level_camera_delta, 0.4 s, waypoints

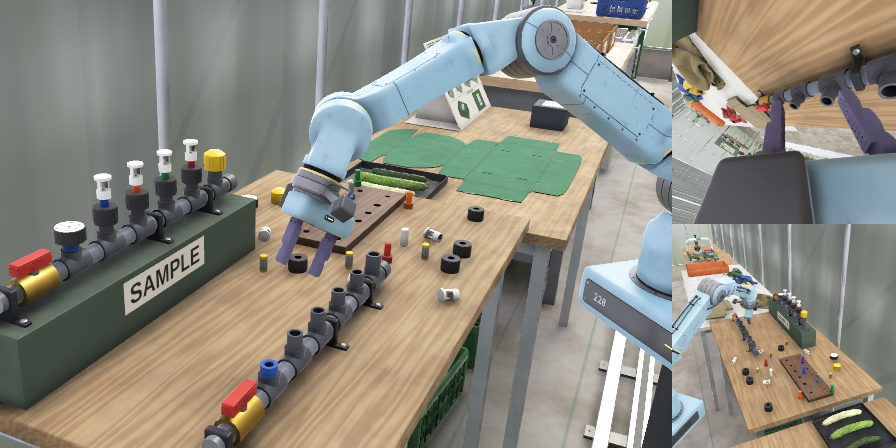R -46 430 940, -35 85 -39, 69 51 52, 54. Base. Camera 571, 2 37 93, 100 -5 0

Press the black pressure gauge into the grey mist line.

R513501601548443523500 B500500500
